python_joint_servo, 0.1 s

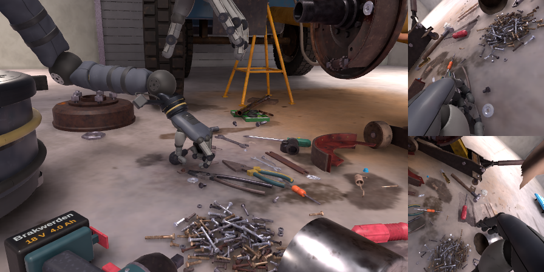R joints 80 3 -81 83 -137 89 -103, 580 92 314, 0 0 -100, 100 0 0, 96, tips 15 -12 123, 21 106 124, 4 106 125, -13 107 122, -28 104 102. L joints 8 34 -18 90 40 -51 -10, 522 282 31, 0 0 -100, -92 38 0, 23, tips 17 -21 106, 17 -73 108, 6 -43 74, -10 -40 66, -21 -39 60. Torso joints 25. Camera 674 -421 327, -17 94 -29, 98 18 1
right.servo_j([1.403, 0.049, -1.411, 1.449, -2.389, 1.557, -1.803])
right.gripper.move(0.096)
right.move_thumb(0.015, -0.012, 0.123)
right.move_index(0.021, 0.106, 0.124)
right.move_middle(0.004, 0.106, 0.125)
right.move_ring(-0.013, 0.107, 0.122)
right.move_little(-0.028, 0.104, 0.102)
left.servo_j([0.144, 0.588, -0.313, 1.567, 0.707, -0.894, -0.172])
left.gripper.move(0.023)
left.move_thumb(0.017, -0.021, 0.106)
left.move_index(0.017, -0.073, 0.108)
left.move_middle(0.006, -0.043, 0.074)
left.move_ring(-0.010, -0.040, 0.066)
left.move_little(-0.021, -0.039, 0.060)
torso.move(0.025)

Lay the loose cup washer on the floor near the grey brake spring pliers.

left.servo_j([0.135, 0.529, -0.303, 1.552, 0.582, -0.895, -0.067])
left.move_middle(0.006, -0.044, 0.075)
